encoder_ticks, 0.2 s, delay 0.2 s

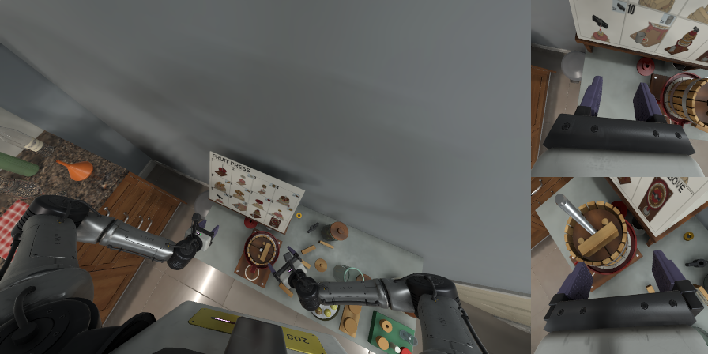R joints 28 38 -114 116 -34 -53 -102, 178 -64 217, 45 53 -72, 76 -64 0, 94. L joints 40 57 -123 122 -32 -64 -69, 242 259 241, 63 -13 -77, -21 -98 0, 50. Torso joints 680. Base. Head 11 69. Camera 215 11 1023, 36 7 -93, 19 -98 0
2364,2484,746,3364,1663,1447,890,94,2509,2700,645,3432,1682,1316,1266,50,680,0,0,2048,2175,2830

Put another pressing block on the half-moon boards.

2236,2498,825,3310,1509,1351,1065,94,2509,2700,645,3432,1682,1315,1266,50,680,0,0,2048,2175,2829
